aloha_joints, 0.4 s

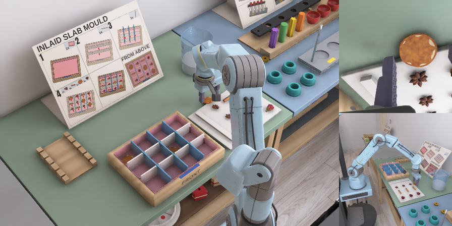R joints 37 35 10 92 -24 63 -37, 533 -274 810, 0 0 -100, -8 -100 0, 55. Torso joints 339. Base. Camera -341 642 2014, 53 -46 -71, -65 -76 0
[0.641, 0.610, 0.173, 1.599, -0.418, 1.103, -0.643, 0.77, 0.339, 0.000, 0.000, 0.000]

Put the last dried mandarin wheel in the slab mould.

[0.646, 0.626, 0.170, 1.606, -0.412, 1.073, -0.638, 0.77, 0.339, 0.000, 0.000, 0.000]
